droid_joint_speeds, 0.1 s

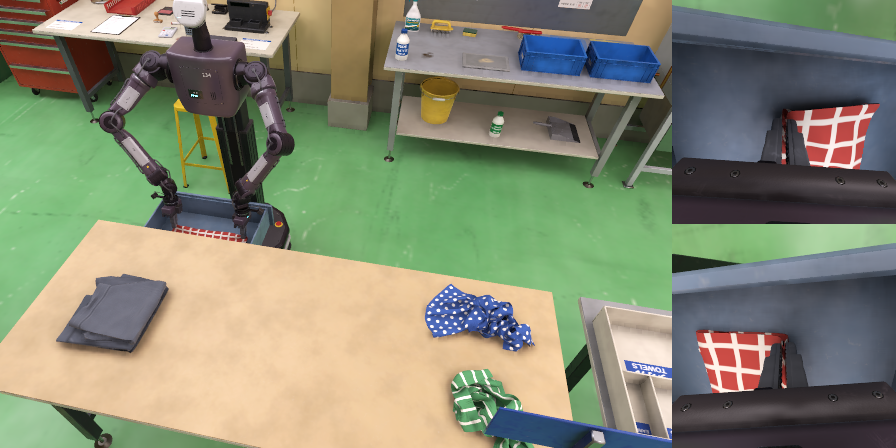R joints 50 34 -121 81 -19 -34 38, 359 -183 625, 24 0 -97, -97 1 -24, 5. L joints 52 31 -123 80 -20 -34 41, 362 168 625, 24 0 -97, 97 0 24, 4. Torso joints 796. Base. Camera 1719 853 2217, -69 -12 -72, -19 98 1

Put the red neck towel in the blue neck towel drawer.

[0.00, 0.00, 0.03, -0.01, -0.07, 0.04, 0.02, 0.82, 0.00, -0.01, 0.03, -0.03, -0.06, 0.05, 0.01, 0.89, 0.000, 0.000, 0.000, 0.00]
